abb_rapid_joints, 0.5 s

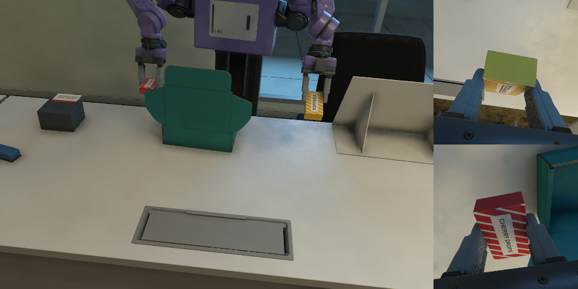R joints 137 41 39 109 -55 -66 66, 532 -208 901, 26 2 -97, -7 100 0, 49. L joints 156 5 -11 101 13 -35 0, 580 346 952, 41 4 -91, -10 100 0, 51. Torso joints 649. Base. Camera 1714 276 1483, -82 -17 -55, -22 97 4
T_ROB_R: MoveAbsJ [137.2,40.7,39.3,109.0,-54.6,-66.2,66.4], vmax, fine, tool0;
T_ROB_R: g_MoveTo 49.2;
T_ROB_L: MoveAbsJ [155.8,5.5,-10.5,101.3,12.8,-34.9,-0.4], vmax, fine, tool0;
T_ROB_L: g_MoveTo 51.5;
Set_torso [649.4];
Set_base [0.0,0.0,0.0];

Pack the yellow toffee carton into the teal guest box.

T_ROB_R: MoveAbsJ [133.0,32.0,41.8,104.5,-53.5,-63.4,69.4], vmax, fine, tool0;
T_ROB_R: g_MoveTo 46.9;
T_ROB_L: MoveAbsJ [155.7,6.7,-9.0,103.1,12.4,-33.0,-2.1], vmax, fine, tool0;
T_ROB_L: g_MoveTo 49.6;
Set_base [-0.2,0.0,0.0];
